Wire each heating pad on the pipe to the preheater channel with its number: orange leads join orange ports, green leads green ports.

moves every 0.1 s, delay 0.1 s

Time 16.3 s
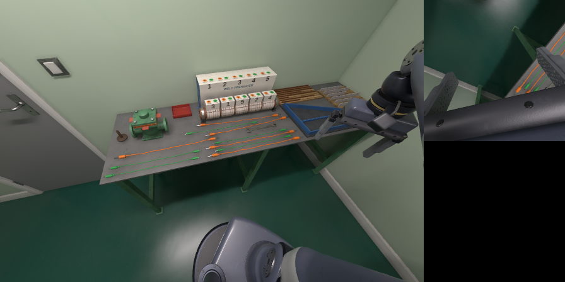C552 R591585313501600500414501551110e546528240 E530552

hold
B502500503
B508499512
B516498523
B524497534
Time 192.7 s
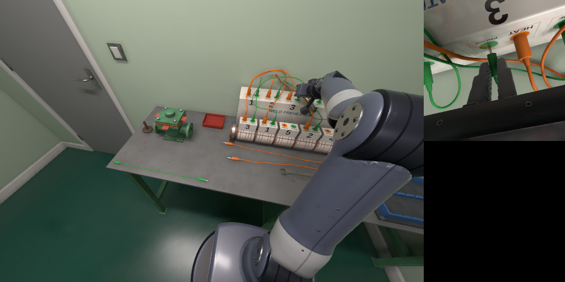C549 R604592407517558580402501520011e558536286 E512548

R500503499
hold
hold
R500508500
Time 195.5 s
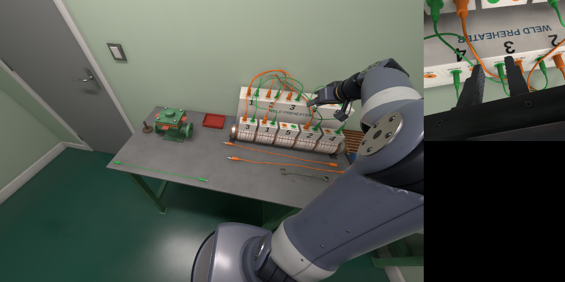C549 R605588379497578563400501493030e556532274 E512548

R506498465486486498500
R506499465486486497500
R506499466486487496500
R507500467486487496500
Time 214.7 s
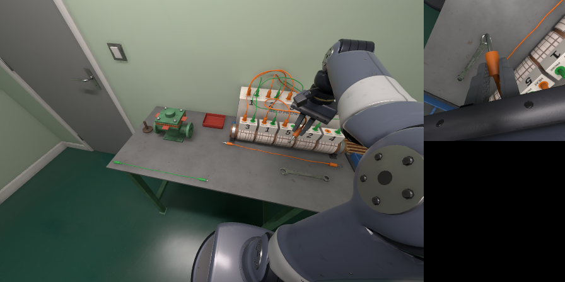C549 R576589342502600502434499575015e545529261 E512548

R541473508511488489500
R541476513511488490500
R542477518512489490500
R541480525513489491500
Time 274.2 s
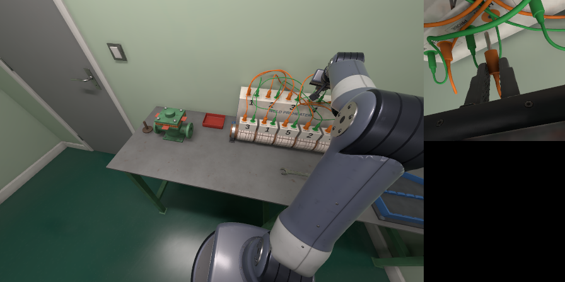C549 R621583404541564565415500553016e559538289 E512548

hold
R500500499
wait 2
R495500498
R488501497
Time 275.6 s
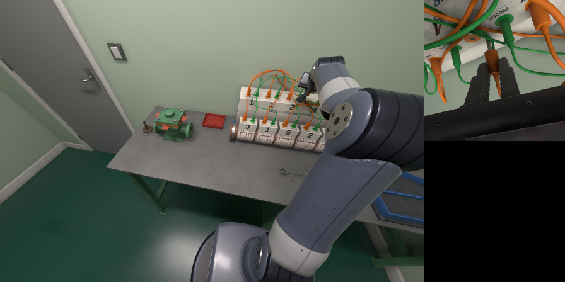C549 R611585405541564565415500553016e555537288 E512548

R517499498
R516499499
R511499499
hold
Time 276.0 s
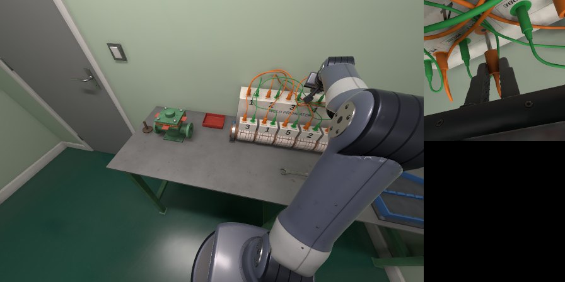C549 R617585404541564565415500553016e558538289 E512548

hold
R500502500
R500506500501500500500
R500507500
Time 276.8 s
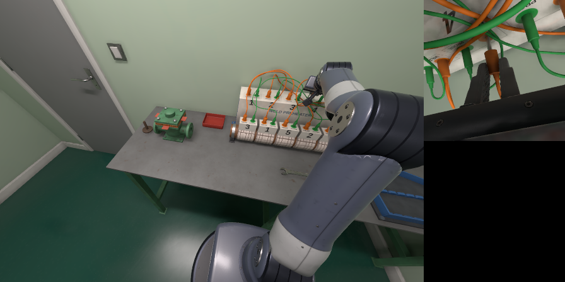C549 R618588405541563566415499553016e559538289 E512548

R500507499
R500515499
R501519499
R501519500
R501522500
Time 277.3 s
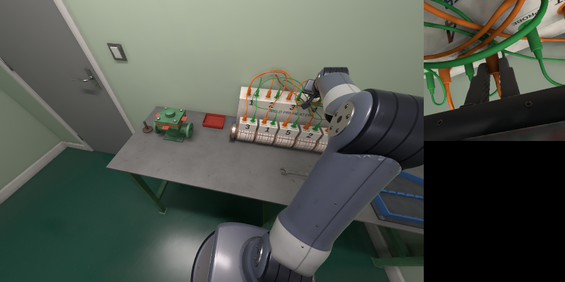C549 R618592405541562567415499553016e559538290 E512548

R501519500497500501500
R501517500
R501516500
R501511500
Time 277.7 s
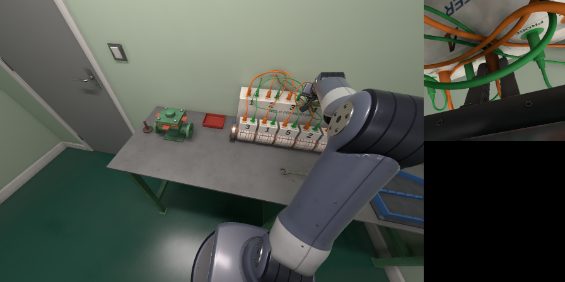C549 R618594405541561568415499552016e559538291 E512548

R501505499497501502500
R501501499
R501498499
R500497499
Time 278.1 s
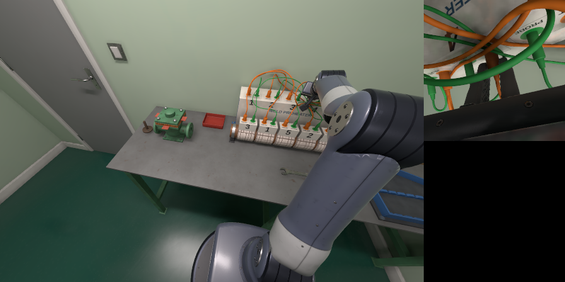C549 R618594405541563566415499553016e559538290 E512548

R500497499500500500500
hold
hold
R500498499500500500513
hold
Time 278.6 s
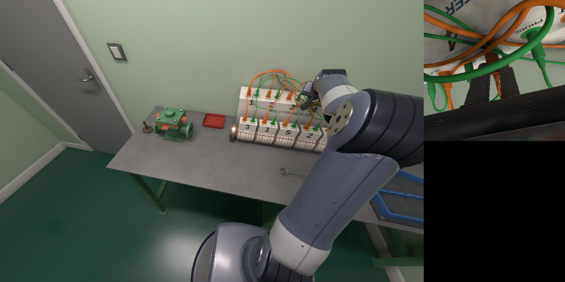C549 R618594405541564566415499553017e559538290 E512548

R500492498
R499481498
R497470494
R494464489
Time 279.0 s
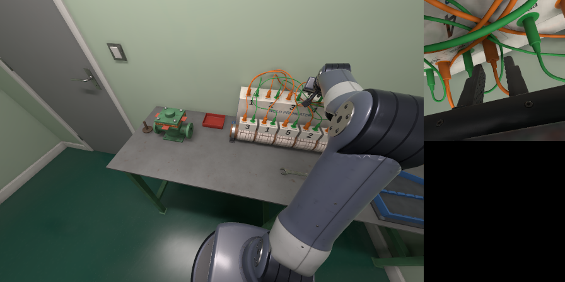C549 R618588404541564565415500553029e559538289 E512548

R490465479
R486468469499500501500
R486471461496500502500
R489473456495500503500
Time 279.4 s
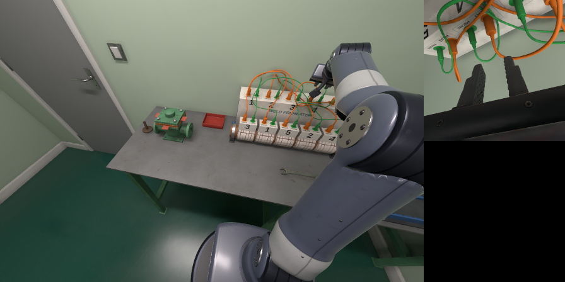C549 R613573394540565565415499553029e554534280 E512548

R490474454494499504500
R490474453494500504500
R490475454494500504500
R490476456494500504500
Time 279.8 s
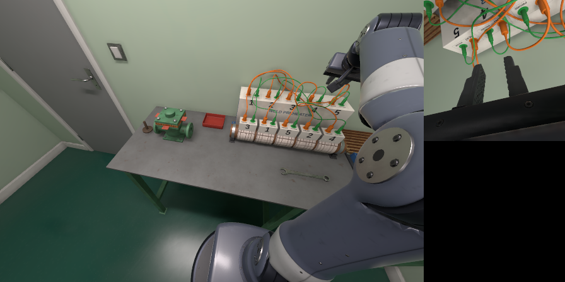C549 R608562374536572559415499553029e548530266 E512548

R491478460495500503500
R493481466495500503500
R496486475496500502500
R497491484
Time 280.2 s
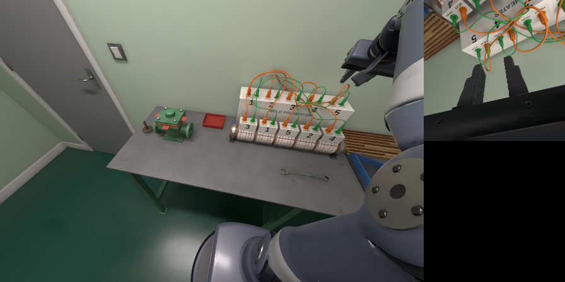C549 R605552358533578554415499553029e544529257 E512548

R499496492499500501500
R500499497
hold
hold
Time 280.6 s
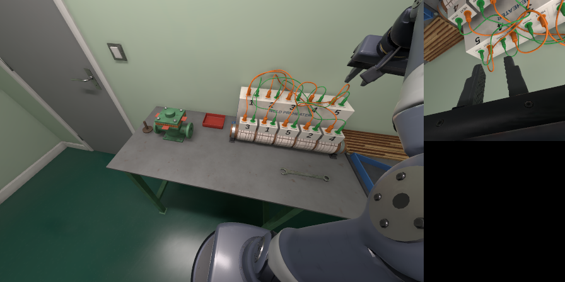C549 R604551355532579553415499553029e542529255 E512548

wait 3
R501500501
hold
R500500500
hold
hold
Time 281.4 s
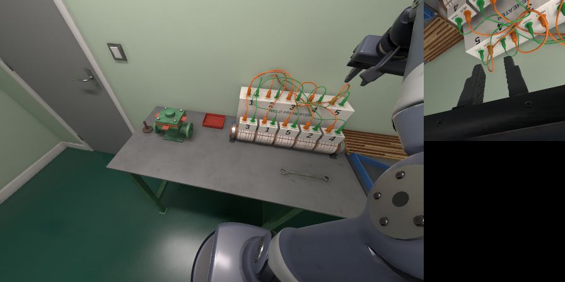C549 R604551355532579553415499553029e543529255 E512548

hold
hold
hold
hold
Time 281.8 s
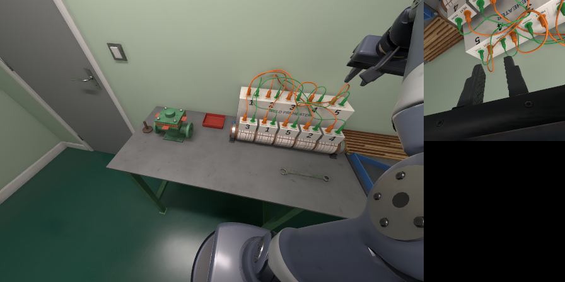C549 R604551355532579553415499553029e542529255 E512548

hold
hold
hold
hold
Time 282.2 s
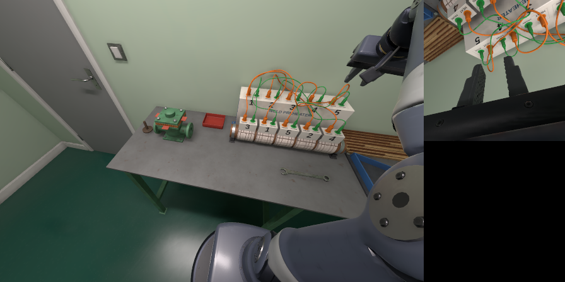C549 R604551355532579553415499553029e542529255 E512548

done
